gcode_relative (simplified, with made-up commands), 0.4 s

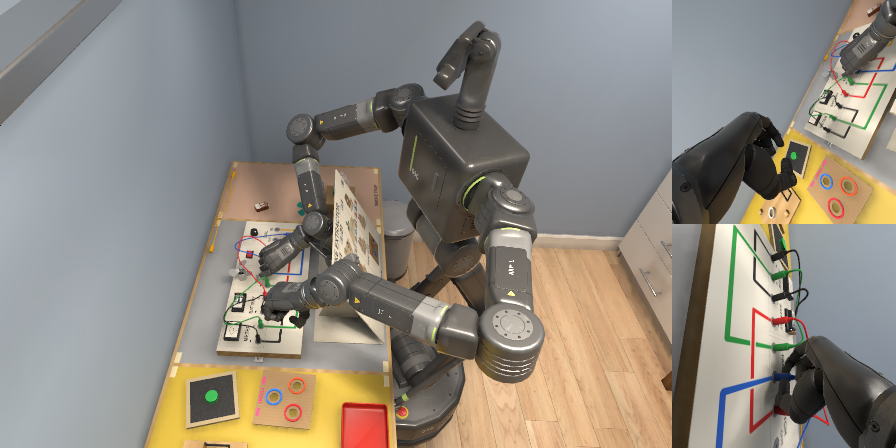R 460 -129 36, 36 -43 -83, 85 51 10, 1, tips 16 35 105, 19 57 108, 7 45 63, -10 43 56, -22 42 51. L 485 196 251, 19 8 -98, -65 76 -7, 9, tips 18 -30 106, 18 -64 108, 6 -44 74, -10 -40 66, -21 -39 59. Base. Camera 599 761 1118, -26 -66 -70, -94 33 4

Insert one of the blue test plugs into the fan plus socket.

T1 G91 G1 X0.6 Y-0.6 Z-4.7 A0.4 B-1.3 C0.0 S0.0
T2 G91 G1 X-0.7 Y-0.1 Z0.3 A0.0 B0.0 C0.0 S9.3
